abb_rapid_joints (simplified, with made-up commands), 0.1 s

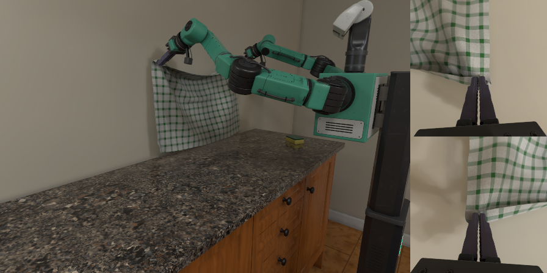R joints 115 38 -93 69 70 -57 38, 726 -251 450, 88 0 -47, 0 100 -1, 3. L joints 103 39 -71 65 60 -63 28, 726 292 449, 88 0 -47, 0 100 0, 3. Torso joints 828. Camera -171 1014 405, 65 -72 -24, -75 -67 0
T_ROB_R: MoveAbsJ [115.4,37.9,-93.0,69.0,69.5,-56.7,37.8], v10, fine, tool0;
T_ROB_R: g_MoveTo 3.0;
T_ROB_L: MoveAbsJ [103.4,38.6,-71.1,65.4,60.5,-63.0,27.7], v10, fine, tool0;
T_ROB_L: g_MoveTo 2.9;
Set_torso [828.2];

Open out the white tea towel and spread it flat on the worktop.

T_ROB_R: MoveAbsJ [115.4,38.0,-93.0,69.3,69.4,-56.8,37.9], v20, fine, tool0;
T_ROB_R: g_MoveTo 5.4;
T_ROB_L: MoveAbsJ [103.4,38.7,-71.1,65.5,60.5,-63.0,27.7], v10, fine, tool0;
T_ROB_L: g_MoveTo 5.7;
